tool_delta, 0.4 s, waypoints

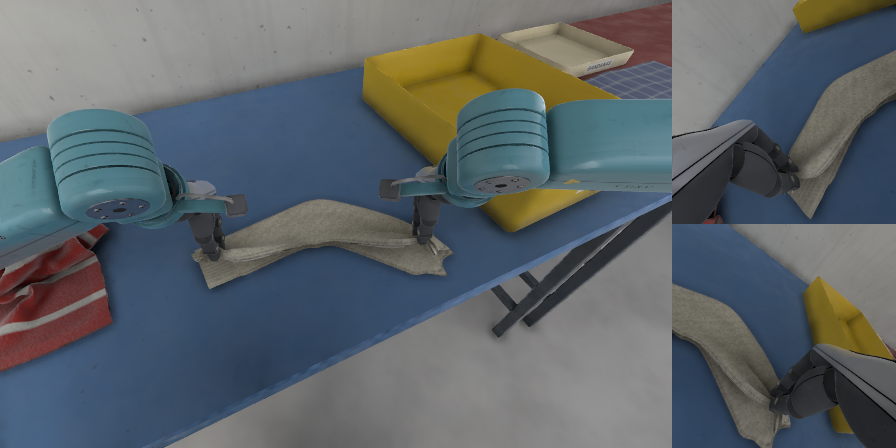R 128 364 292, -1 99 -14, 9 14 99, 0, tips 14 37 126, 21 49 125, 4 48 126. L -175 365 265, 2 99 -14, 19 -14 -97, 0, tips 15 -35 126, 22 -47 125, 4 -48 126. Base. Head 0 50. Camera 408, 0 77 64, 100 0 0

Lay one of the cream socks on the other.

R500500500500500500538t501479500i500527501m500533502 L500500500500500500533t500519499i499472501m500472500 B500500500
